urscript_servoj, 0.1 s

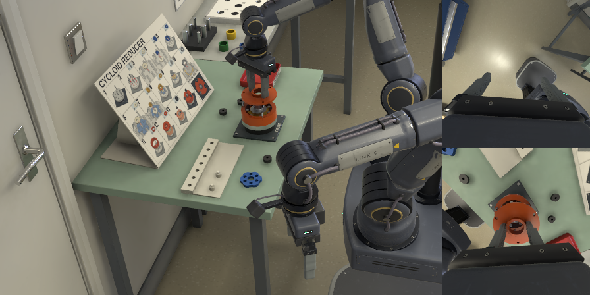R joints 6 24 20 92 -29 73 -36, 471 -203 125, 0 0 -100, 86 -51 0, 43. L joints 7 -21 -27 104 -26 84 -4, 202 461 200, 0 0 -100, 47 -88 0, 110. Torso joints 405. Base. Camera -10 1367 1186, 29 -74 -61, -95 -30 -9
servoj([0.1030, 0.4184, 0.3483, 1.5989, -0.5078, 1.2733, -0.6317]) # right
rq_move(155) # right
servoj([0.1139, -0.3727, -0.4633, 1.8227, -0.4555, 1.4656, -0.0674]) # left
rq_move(0) # left
set_torso([0.405])
set_base([0.000, 0.000, 0.0000])

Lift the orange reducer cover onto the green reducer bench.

servoj([0.1866, 0.3797, 0.3275, 1.5870, -0.4928, 1.2789, -0.7507]) # right
rq_move(177) # right
set_base([0.000, 0.000, -0.0003])
